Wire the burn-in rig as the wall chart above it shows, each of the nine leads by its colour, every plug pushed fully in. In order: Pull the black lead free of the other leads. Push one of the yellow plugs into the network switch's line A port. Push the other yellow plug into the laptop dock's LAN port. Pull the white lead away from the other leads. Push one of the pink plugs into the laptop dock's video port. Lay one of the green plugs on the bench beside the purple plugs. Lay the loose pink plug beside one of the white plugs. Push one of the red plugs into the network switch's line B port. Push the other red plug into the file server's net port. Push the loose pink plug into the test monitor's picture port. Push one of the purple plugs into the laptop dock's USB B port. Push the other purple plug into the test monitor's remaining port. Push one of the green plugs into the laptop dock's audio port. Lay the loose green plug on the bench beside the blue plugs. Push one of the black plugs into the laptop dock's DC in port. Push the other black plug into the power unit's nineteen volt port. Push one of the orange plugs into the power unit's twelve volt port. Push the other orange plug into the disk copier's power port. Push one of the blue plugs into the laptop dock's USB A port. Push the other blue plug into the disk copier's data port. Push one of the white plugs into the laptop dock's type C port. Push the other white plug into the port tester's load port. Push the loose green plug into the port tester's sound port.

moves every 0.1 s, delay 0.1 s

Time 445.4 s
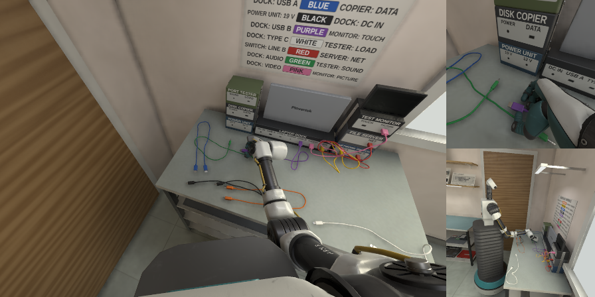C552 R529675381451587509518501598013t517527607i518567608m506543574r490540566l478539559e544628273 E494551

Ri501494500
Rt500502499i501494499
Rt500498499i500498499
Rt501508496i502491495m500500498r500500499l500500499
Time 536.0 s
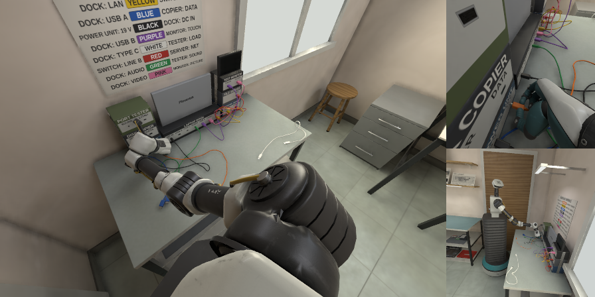C549 R421669392452583526576525560001t517535606i518557609m507545563r490542556l478541551e479614305 E444548

R492494509
R490494509
hold
R493495505
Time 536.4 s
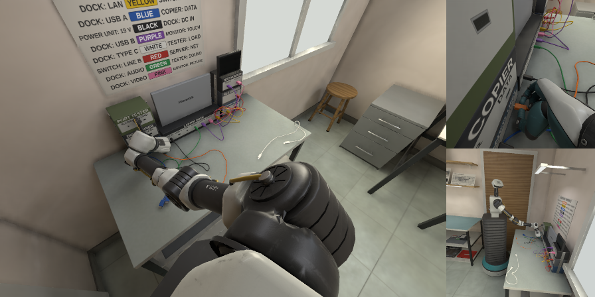C549 R420669395452584526576525560001t514535606i518557609m507545563r490542556l478541551e476610307 E444548

hold
hold
R498497500t505515491i504484489r500501499
R502498497500500500500t501505497i501494497r500501500
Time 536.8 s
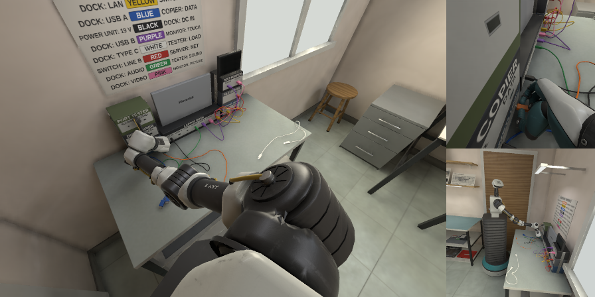C549 R420669395452584526576525560001t514535606i518557609m507545563r490542556l478541551e475609307 E444548

Rt499499500i500501500r500499500
R502499497t499497500i500504500r500499500
R504500492t499496500
R508502486
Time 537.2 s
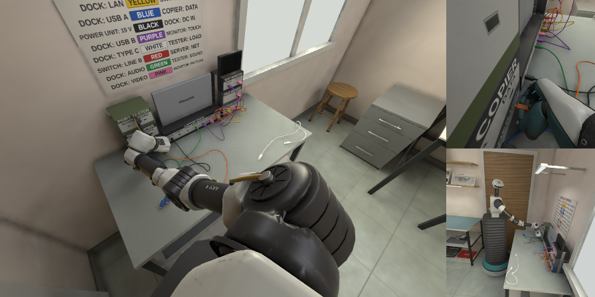C549 R421669394452584526576525560003t514534606i518559609m507545563r490542556l478541551e477611306 E444548

R508502485t501501500i499502499m500499504r500500503l500499502
R506501488t503501500m500499506r500499504l501498505
R503500493t503501501m500500507r500499507
Rm500500506
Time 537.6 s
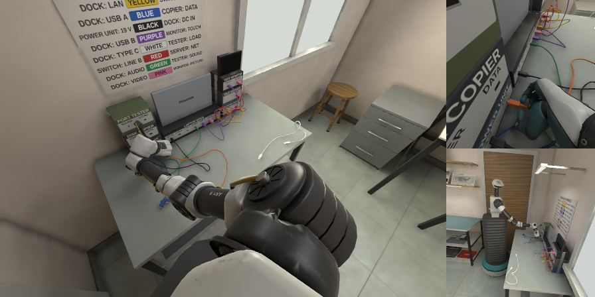C549 R423670389452584526576525560006t515532606i518562608m507544566r490541559l478540553e481616302 E444548

Rt501500500i500499500m500500505r500500504l500500502
Rt501505500i500495500m500500504r500500503l500500504
Ri501495500l500500503
Ri501495500
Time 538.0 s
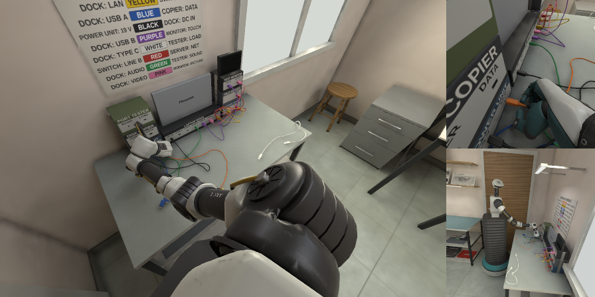C549 R423670389452584526576525560004t517533606i518561608m507543573r491541565l479539558e482617302 E444548

Ri501495500
Ri500495500
Rt500497499i500499499
Rt501506496i501491495m500500498r500500499l500500499
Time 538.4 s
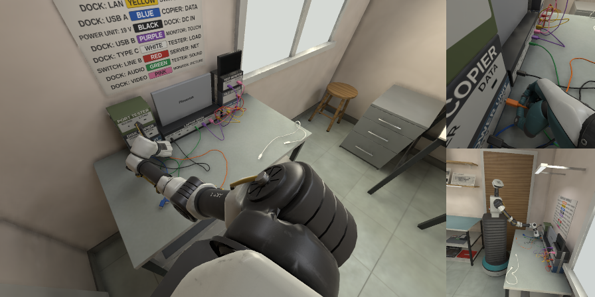C549 R423670389452584526576525560000t517537607i519555609m507544574r490541566l479539559e481617302 E444548

Rt502515491i503485490m500500497r500500497l501500497
Rt503520488i504481487m500500497
Rt503517490i504484489m500500497r500500497l501501497
Rt503517489i504483488m500500497r499500497
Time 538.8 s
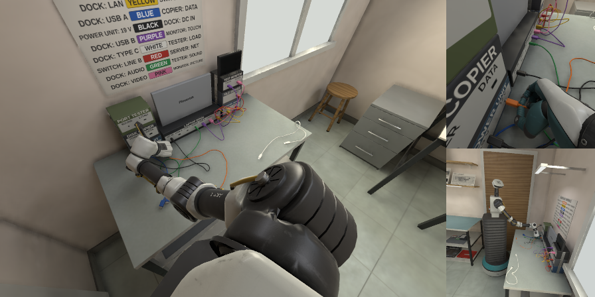C549 R423670389452584526576525560000t518538605i519553607m507544571r491541563l479539557e481617302 E444548

Rt503518489i504482488m500500497l500500498
Rt502516490i503484489m500500497r500500497l500500498
Rt503518489i504482488m500500497l500500498
R500498499m500500497r500501497l500501498
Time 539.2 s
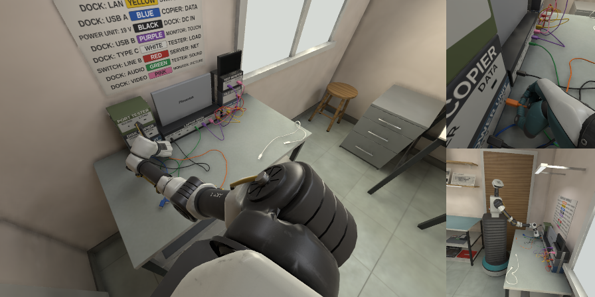C549 R423670389452584526576525560000t518539605i519552607m507544568r490540560l479540554e481617302 E444548

R499499499i504482487m500500497l500501498
R498499501t503519488r500501498
R496498503m500501498r500501498l500501499
R495496505l500501499
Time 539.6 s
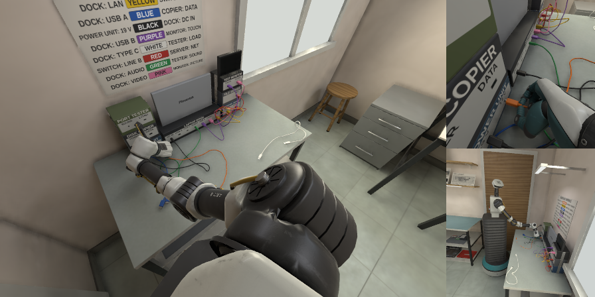C549 R423671389452584526576525560000t518539605i519552607m507544564r490541557l478541552e481617302 E444548

R493494507r499501499
R491494508t503516491
R490493509i504482488
R490492509r500501500
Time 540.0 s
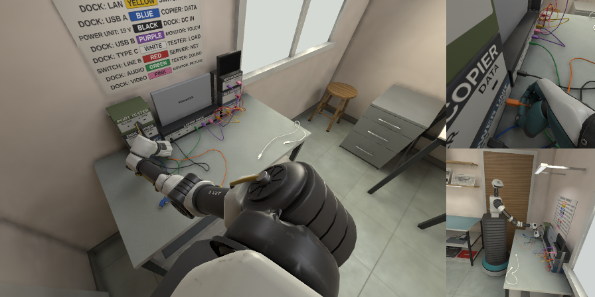C549 R423671391453584526577525559000t517541603i519552606m507545563r490542556l478542551e479615304 E444548

hold
hold
R489492507
R489491505
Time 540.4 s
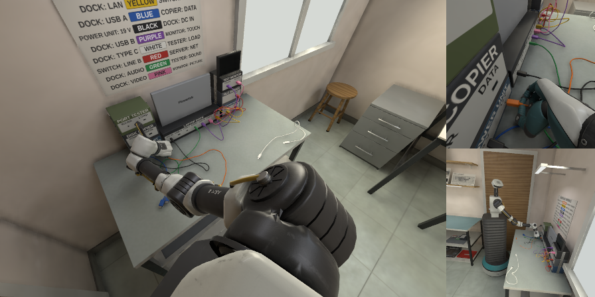C549 R422671391453584526577525559000t517541603i519553606m507545563r490543556l478542551e478614305 E444548

R488491504
R488491504
R489491504
R492492503
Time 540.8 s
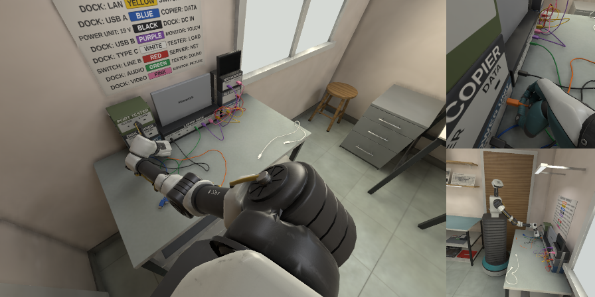C549 R422671390452584526577525559000t517541603i519553607m507545563r490543556l478542551e478614304 E444548

hold
hold
R497495501501500500500
R500497498t503510495i503488492m500500502r500499502l500499501
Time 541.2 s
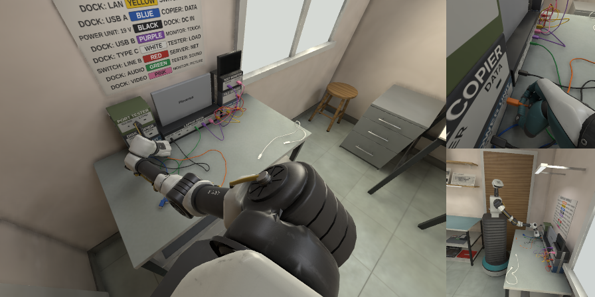C549 R422671390453584526577525559000t517541603i519553607m507545563r490543556l478542551e478614303 E444548

R500498498t501499501i500500498m500500504r500496504l501499503
R501498497t501491504i499509500m500498508r500498508l501497506
R501496497t501490504i499510500m499499509r500499507l501498507
R502495498t500492502i499509501r500500505
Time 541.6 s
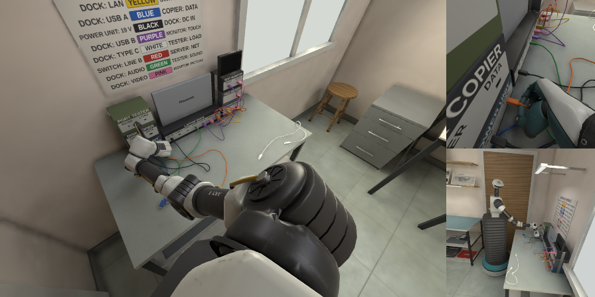C549 R422671389453584527577525559000t517539604i519555607m507544566r490540559l478541553e480616302 E444548

R503493498t500497500i500503501m500500502l500500502
R504489498t500500499m500500501r500500501l500500501
R506483497i500499500m500500501
R508480495t500498500i500501500
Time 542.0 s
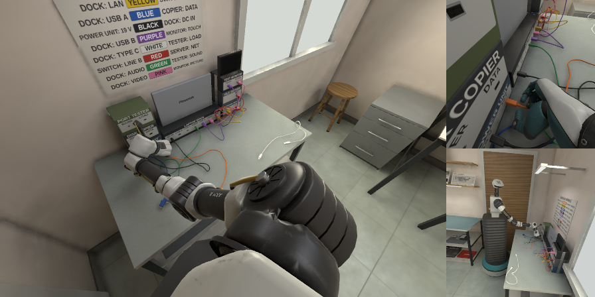C549 R423668389452584527577524559008t518531607i518564608m506543573r490540566l479539559e481617302 E444548

R512479488501495499500t500498500
R517481481503490499500
R524485474504484499500
R530487469505480498500
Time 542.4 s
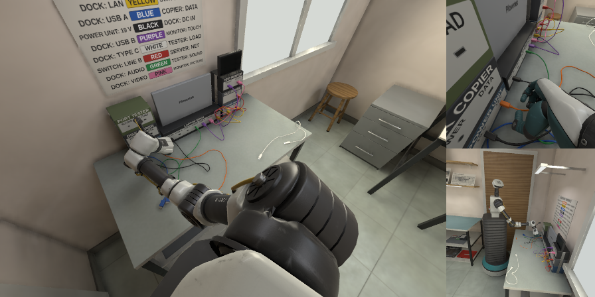C549 R428660385451584525573523565010t518529606i518565608m506543574r490540566l478539559e488623297 E444548

R535491465506476498500
R540495461507472498500
R541499460507470498500
R540501461507470498500
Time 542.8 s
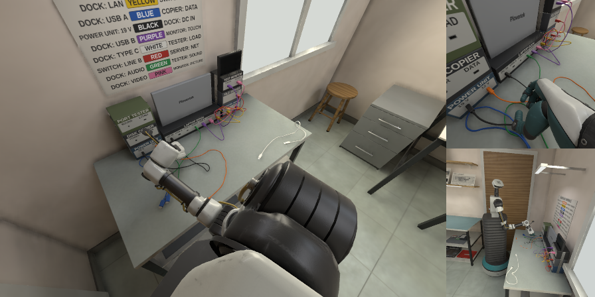C549 R442657370447584514547515587010t518529606i518565608m506543574r490540566l478539559e512634286 E444548

R539502462506470498500
R537502464506471498500
R533503467505474497500
R527503472504478497500
